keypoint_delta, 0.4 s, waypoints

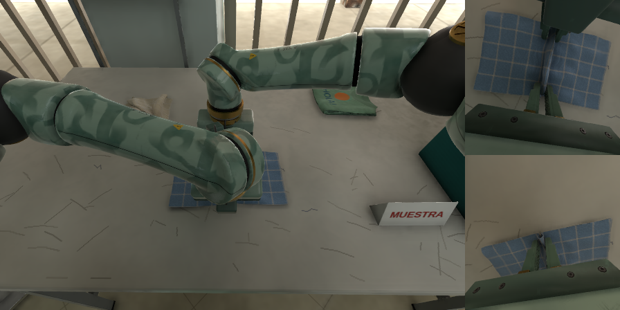R -14 401 336, 0 100 -3, 100 0 1, 13. L -9 399 228, 0 94 34, 100 0 0, 11. Base. Head 0 50. Camera 415, 0 76 64, 100 0 0

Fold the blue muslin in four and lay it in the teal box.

R500504500509500500495500500 L500504501494501498503501498 B500500499 E500499
